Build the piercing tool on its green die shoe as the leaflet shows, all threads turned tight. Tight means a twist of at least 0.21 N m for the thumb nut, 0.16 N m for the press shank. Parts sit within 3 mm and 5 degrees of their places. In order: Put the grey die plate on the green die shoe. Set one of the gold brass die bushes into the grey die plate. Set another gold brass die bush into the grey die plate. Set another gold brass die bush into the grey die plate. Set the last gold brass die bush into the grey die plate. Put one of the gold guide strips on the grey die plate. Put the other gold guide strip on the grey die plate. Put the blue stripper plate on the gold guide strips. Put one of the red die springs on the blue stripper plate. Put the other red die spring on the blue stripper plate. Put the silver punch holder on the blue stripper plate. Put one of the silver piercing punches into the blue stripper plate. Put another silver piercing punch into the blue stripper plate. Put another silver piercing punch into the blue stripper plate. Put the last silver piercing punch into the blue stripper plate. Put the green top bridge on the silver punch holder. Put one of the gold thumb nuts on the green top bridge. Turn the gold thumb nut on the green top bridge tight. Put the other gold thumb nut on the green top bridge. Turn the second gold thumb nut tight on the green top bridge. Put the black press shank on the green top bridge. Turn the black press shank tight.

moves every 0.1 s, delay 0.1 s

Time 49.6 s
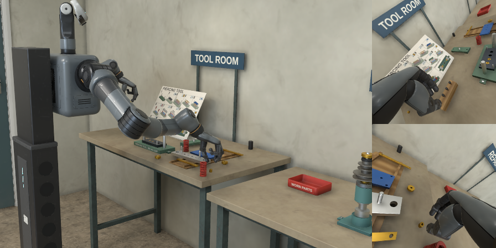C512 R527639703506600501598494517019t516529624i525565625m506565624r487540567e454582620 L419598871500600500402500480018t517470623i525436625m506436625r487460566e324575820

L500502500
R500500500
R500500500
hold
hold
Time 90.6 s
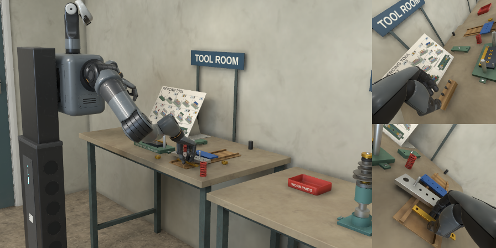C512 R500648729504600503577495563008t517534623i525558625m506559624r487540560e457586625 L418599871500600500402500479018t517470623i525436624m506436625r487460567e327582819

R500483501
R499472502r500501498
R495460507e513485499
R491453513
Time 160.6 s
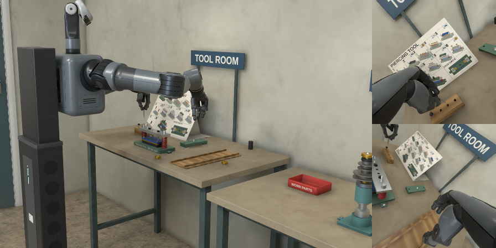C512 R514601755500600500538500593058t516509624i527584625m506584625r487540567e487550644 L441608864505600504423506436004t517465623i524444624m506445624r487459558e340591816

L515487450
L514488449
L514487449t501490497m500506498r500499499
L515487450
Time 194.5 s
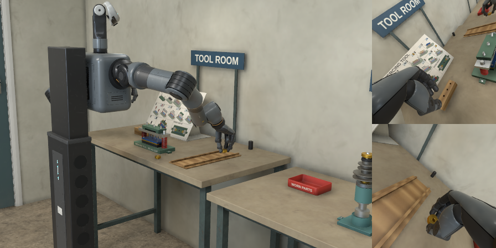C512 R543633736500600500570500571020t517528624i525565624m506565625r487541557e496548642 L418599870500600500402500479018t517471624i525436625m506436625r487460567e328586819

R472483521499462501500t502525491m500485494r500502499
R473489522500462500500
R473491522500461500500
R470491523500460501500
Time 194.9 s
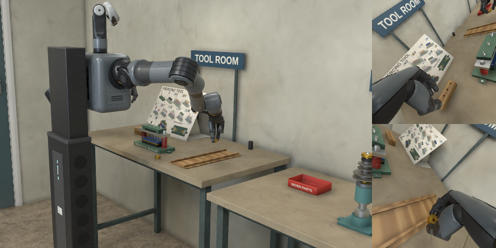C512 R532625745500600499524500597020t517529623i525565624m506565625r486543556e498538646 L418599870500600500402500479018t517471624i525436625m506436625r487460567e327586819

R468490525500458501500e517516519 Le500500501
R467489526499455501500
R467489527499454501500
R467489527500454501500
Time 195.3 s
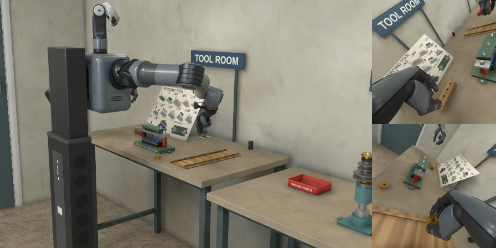C512 R518621755500600500461501592020t517529623i525565624m506566625r486543556e505544653 L418599870500600500402500479018t517471624i525436625m506436625r487460567e327586820

R467489527500454501500
R466489526499455500500e519524552
R466489526499455500500e516518556
R467489527499455500500e512514561
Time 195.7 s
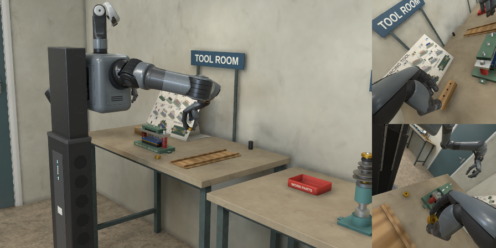C512 R503616767500600500411500546020t517529623i525565624m506566625r486543556e514557672 L419599870500600500402500479018t517471624i525436625m506436625r487460567e327586820

R467489527500455500500e508507565
R467489526500455500500e503500567
R467489526500455500500e497498567
R466488526500455500500e492492565
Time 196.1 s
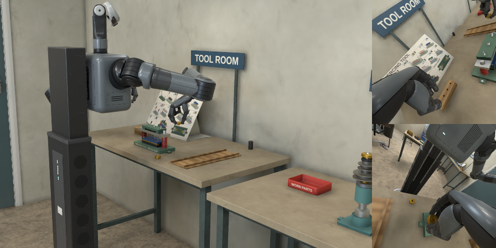C512 R489611778500600500402500478020t517529623i525565624m506566625r486543556e517560700 L419599870500600500402500479018t517471624i525436625m506436625r487460567e327586819

R466488525500456500500e489475563
R468489525500458500500e484460562
R473495522500463500500e481460552
R479506516500471500500m500484493e480471540
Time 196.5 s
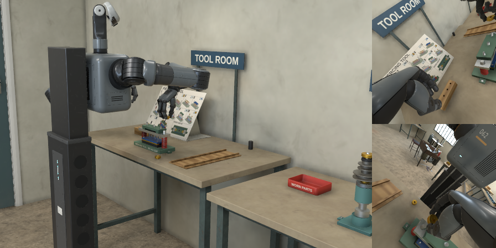C512 R475606789499600500437499422020t517529623i525565624m506566625r486543556e512550728 L418599870500600500402500479018t517471624i525436625m506436625r487460567e327586820

R486515510500481500500e484487526
R494518505501491500500e492498512
R499516501501497500500
R501509500
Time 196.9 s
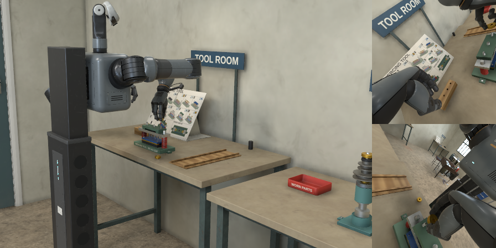C512 R468611794500600499464499407020t517529623i525565624m506565625r486543556e505543741 L418599870500600500402500479018t517471624i525436625m506436625r487460567e327586819

R500504500
hold
hold
hold
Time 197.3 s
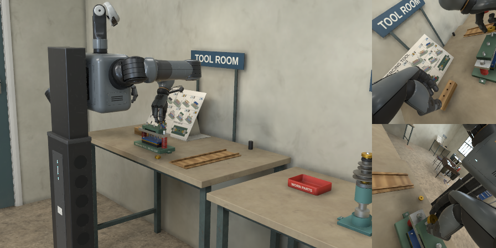C512 R468614795500600500465500406020t517529623i525565624m506565625r486543556e505544741 L418599870500600500402500479018t517471624i525436625m506436625r487460567e327586820

hold
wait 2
R499504499
R500508498
R500508498
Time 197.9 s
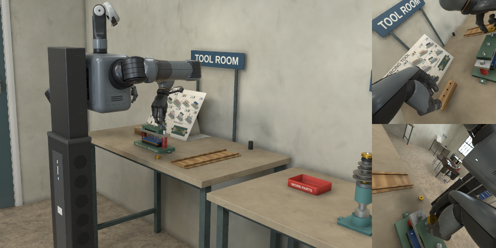C512 R468615794500600500465500406020t517529623i525565624m506565625r486543556e505545741 L418599870500600500402500479018t517471624i525436625m506436625r487460567e327586820

R500507499
hold
R500501500
hold
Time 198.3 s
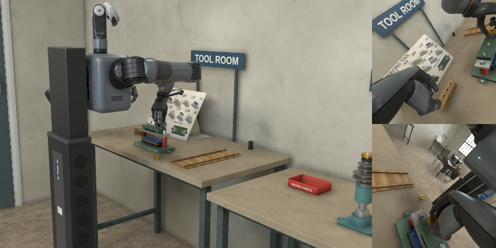C512 R468618794500600500465500406020t517529623i525565624m506565625r486543556e505546741 L418599870500600500402500479018t517471624i525436625m506436625r487460567e327586820

hold
R500504500t503522493i499490497m500485493
R500508500t502519494i499492498m500486494
R500507499t502517495m500487494
R500502500500502500500t501516495i500493498m500488495
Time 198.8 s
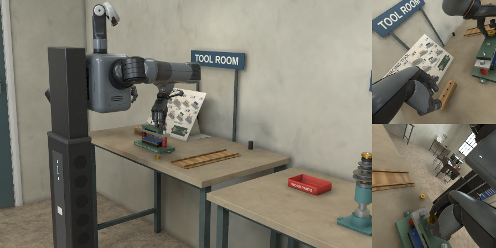C512 R468620794500600500465499406020t517528624i525565624m506565624r486543556e505547741 L418599870500600500402500479018t517471624i525436625m506436625r487460567e327586820

R500501500500512500500t501516496i500495499m500489496
R500499500500524500500t501515496m500490496e509498487
R500499500501538500500
R500500499501550500500t501514496e519499468
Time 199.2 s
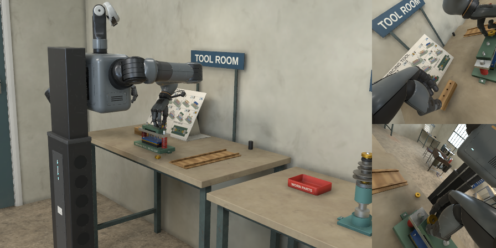C512 R468620794500600500442500418021t517527624i525565625m506565624r486543556e507547738 L418599870500600500402500479018t517471624i525436625m506436625r487460567e327586819

R500500499501555500500
R501500499500552501500i500496499
R501499500500532501500e511497472
R501499500500512501500t501514497m500491497
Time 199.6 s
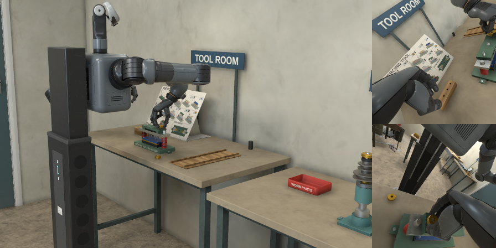C512 R468620793500600500402500479021t517527624i525564624m506565624r486543556e515547723 L418599870500600500402500479018t517471624i525436625m506436625r487460567e327586819

hold
Rt501513497m500490496
hold
hold
R500500500500511499500
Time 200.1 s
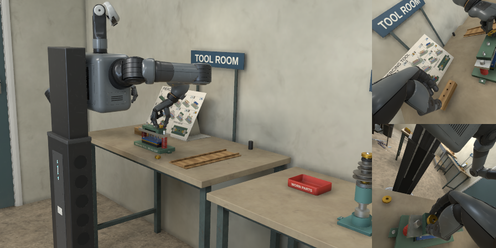C512 R468619793499600500401499484021t517527624i525565625m506565624r486543556e516547720 L418599870500600500402500479018t517471624i525436625m506436625r487460567e327586819

R499500501500525499500e506493481
R500499500501538500500
R500500500501546500500e507482466
R500500501501544500500e504473474
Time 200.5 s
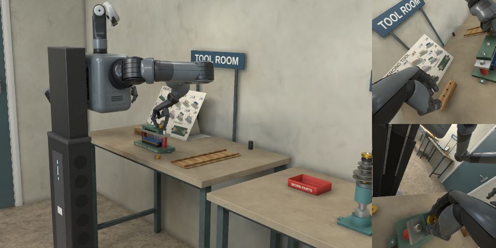C512 R467620793501600499404501527021t517528624i525565625m506565624r486543556e518544712 L418599870500600500402500479018t517471624i525436625m506436625r487460567e327586819

R500499501501537500500
R501500501501533500500e500481486
R500500500501531501500
R499500500500531501500e502518482
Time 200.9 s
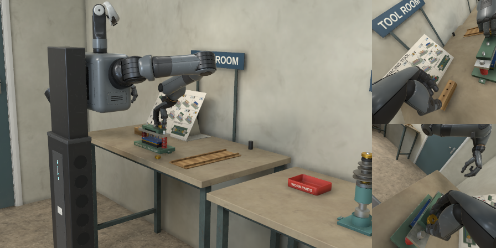C512 R467620794501600500433501574021t517527624i525565625m506565624r486543556e519534704 L418599870500600500402500479018t517471624i525436625m506436625r487460567e327586819

R500500500500531501500
R500500499501535500500
R500501500500543499500
R500501500500550500500
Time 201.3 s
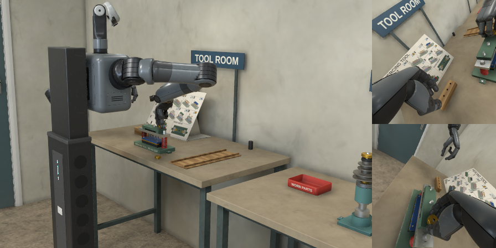C512 R467620794500600499477501597021t517528624i525565625m506565624r486543556e520545696 L419599870500600500402500479018t517471624i525436625m506436625r487460567e327586820

R500501500501554500500
R500501500501554499500e490538531
R500501500500554499500
R500501500500546499500
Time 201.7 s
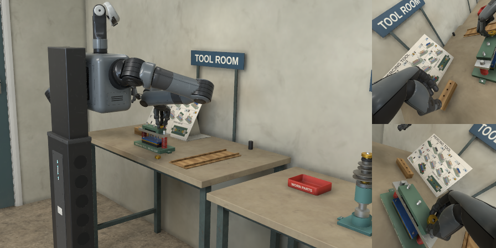C512 R467619794499600500553500585021t517527624i525565625m506565624r486543556e516563703 L418599870500600500402500479018t517471624i525436625m506436625r487460567e327586820

R500500500500525499500
R500500499
hold
hold
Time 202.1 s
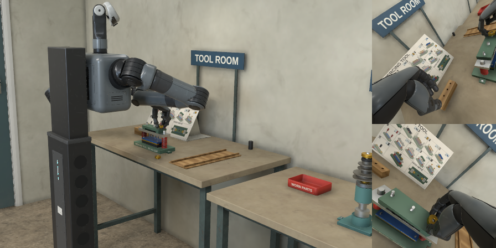C512 R467619794500600501577499563021t517527624i525565625m506565624r486543556e512572712 L418599870500600500402500479018t517471624i525436625m506436625r487460567e327586819

R501501500499523500500e489512520
R501500500499545501500e484504542
R500500501500548501500e493469551
R500500500500542499500e497447549
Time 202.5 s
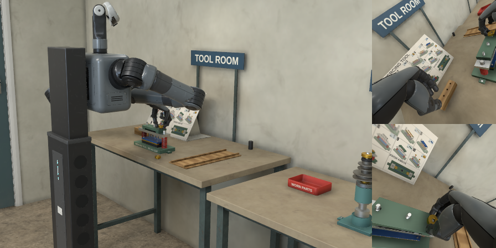C512 R467620794499600500596501526021t517527624i525565625m506565624r486543556e508574721 L418599870500600500402500479018t517471624i525436625m506436625r487460567e327586819

R500499500500535499500e494454538
R500499500500521500500e495475520
hold
hold
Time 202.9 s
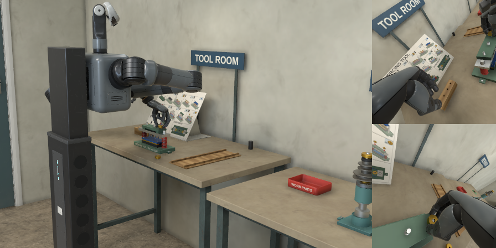C512 R467620794501600500599499485021t517527624i525564624m506565624r486543556e507557736 L418599870500600500402500479018t517471624i525436625m506436625r487460567e327586819

hold
Rt501509498i500497499m500493498
Rt500503500i500499500m500498500
Rt500499500i500501500m500501500
Rt500499500i500501500
Rt500498500i500502500m500502500
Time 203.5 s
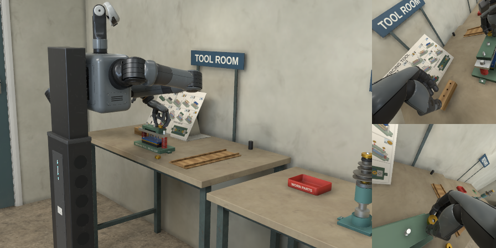C512 R467619794500600500599500485024t517526624i525565625m506566625r486543556e507556736 L418599870500600500402500479018t517471624i525436625m506436625r487460567e327586820

Rt500498500i500503500m500502500
Rt500494500i501506500m500506500r500499502
Rt500493500i501508500m500508500r500499505
Rm500506500r500499505
Rt500498499r500499505
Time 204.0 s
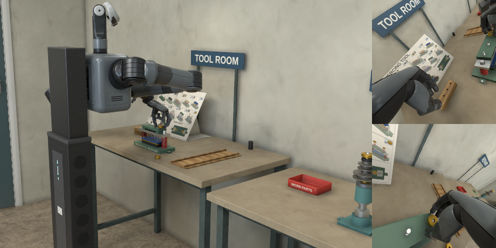C512 R467619794500600500599500485037t517520624i526573625m506573625r487542559e507556736 L418599870500600500402500479018t517471624i525436625m506436625r487460567e327586820

Rr500499505
Rr500499504
Rr500499504
hold
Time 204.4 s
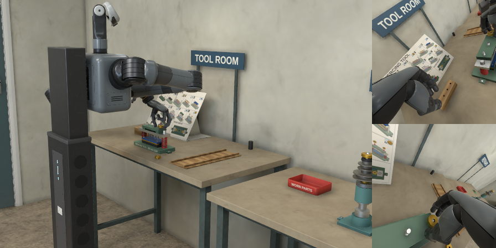C512 R467619794500600500599500485040t517519623i526575625m506575625r487541565e507556736 L418599870500600500402500479018t517471624i525436625m506436625r487460567e327586820

R500500500500497500500
R500500500500485500500e505476499
R500499499500471500500
R500499499500459500500e514471481
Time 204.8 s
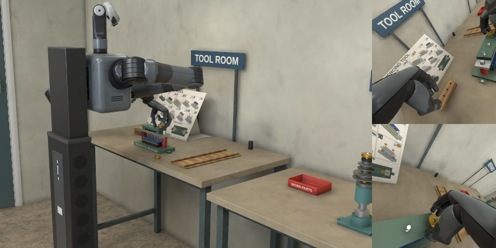C512 R467619795500600500600500501040t517519623i526575625m506575625r487540567e507552736 L418599870500600500402500479018t517471624i525436625m506436625r487460567e327586820

R499500499499450500500
R500499499500446500500
R500499499500446500500
R499499499500446500500
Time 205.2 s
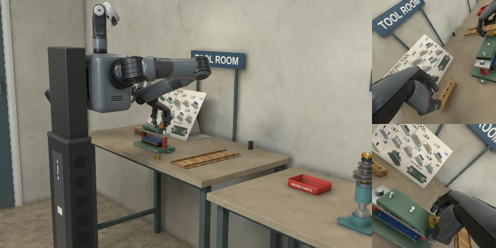C512 R467619794500600499573500569040t517519623i526575625m506575625r487540567e514541725 L418599870500600500402500479018t517471624i525436625m506436625r487460567e327586819

R499499500500446501500e509480456
R500500500500446501500e503474467
R501500499500445500500
R500500500500445501500e490456504
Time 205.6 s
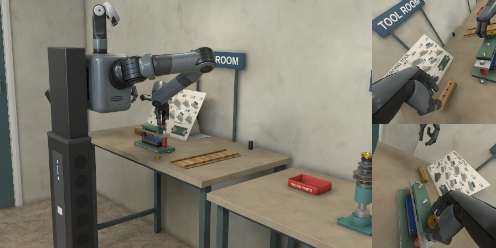C512 R467620794501600499499501600040t517519623i526575625m506575625r487540567e518531708 L418599870500600500402500479018t517471624i525436625m506436625r487460567e327586819

R499499501500446502500
R500498503501447501500e461437554
R502497503501447500500
R503499501499446499500e461478555
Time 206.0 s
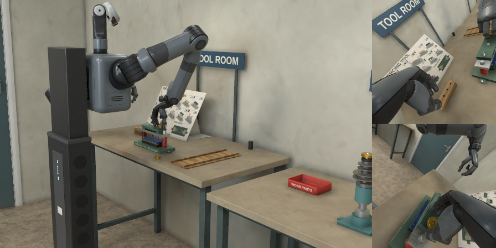C512 R467620794500600501426500567040t517519623i526575625m506575625r487540567e509509719 L418599870500600500402500479018t517471624i525436625m506436625r487460567e327586820

R502499500499446500500e479504541
R502500499499446500500e495523529
R503501499499446499500t500503500i500497500m500496500e502532523
R502502500499446499500t500504500i500495500m500495500e502536522
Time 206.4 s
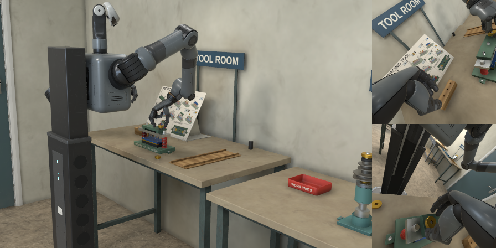C512 R467619793500600501400500492040t517519623i526575625m506575625r487540567e499507736 L418599870500600500402500479018t517471624i525436625m506436625r487460567e327586819

R501501501499450499500t500504500m500495500e494528524
R501500502499465499500t500504500i500495500m500495500
R499500502499481499500i500495500m500495500
R499500501499492500500t500503500i500495500m500495500
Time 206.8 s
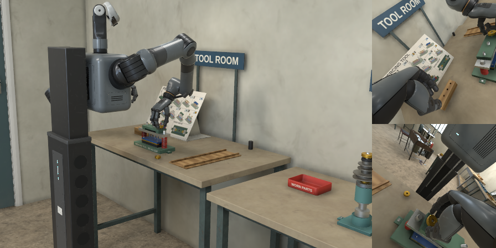C512 R468619794500600500424500435029t517523623i526569625m506568625r487540567e497518745 L418599870500600500402500479018t517471624i525436625m506436625r487460567e327586819

R500500500500498500500t500503500i500495500m500495500
Rt500499500i500495500m500495500
Rt500501500i500499500m500499500
R500500501500503500500t501506499i500498499m500497498r500500499
